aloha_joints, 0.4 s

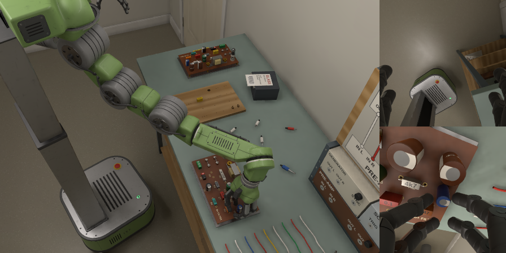R joints 62 39 24 26 25 -115 62, 289 -713 58, -25 -2 -97, 7 -100 1, 23, tips 18 -19 147, 18 20 147, -18 14 146, -18 -12 146. L joints 35 -12 96 24 126 139 -125, 441 446 191, 0 0 -100, 80 -60 0, 126, tips 18 74 147, 18 -74 147, -18 -74 147, -18 74 147. Torso joints 797. Base. Camera -131 -1034 1124, 37 52 -77, 81 -58 -1
[0.606, -0.209, 1.684, 0.425, 2.205, 2.435, -2.179, 1.00, 0.018, 0.074, 0.147, 0.018, -0.074, 0.147, -0.018, -0.074, 0.147, -0.018, 0.074, 0.147, 1.086, 0.677, 0.419, 0.448, 0.435, -2.005, 1.075, 0.18, 0.018, -0.019, 0.147, 0.018, 0.020, 0.147, -0.018, 0.014, 0.146, -0.018, -0.012, 0.146, 0.797, 0.000, 0.000, 0.000]

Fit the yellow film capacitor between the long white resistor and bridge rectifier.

[0.607, -0.208, 1.684, 0.425, 2.205, 2.434, -2.180, 1.00, 0.018, 0.074, 0.147, 0.018, -0.074, 0.147, -0.018, -0.074, 0.147, -0.018, 0.074, 0.147, 1.087, 0.649, 0.481, 0.455, 0.466, -2.064, 1.097, 0.19, 0.018, -0.019, 0.147, 0.018, 0.020, 0.147, -0.018, 0.019, 0.146, -0.018, -0.019, 0.146, 0.797, 0.000, 0.000, 0.000]
